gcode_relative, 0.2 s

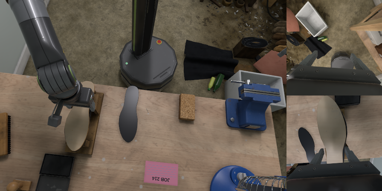R 328 -669 138, 2 -1 -100, -71 -71 0, 69. L 641 233 76, 0 0 -100, 0 -100 0, 110. Camera 571 -645 729, -23 27 -94, 63 78 7

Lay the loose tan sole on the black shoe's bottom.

T1 G91 G1 X-4.8 Y-5.3 Z-0.5 A0.0 B0.0 C0.0 S59.3
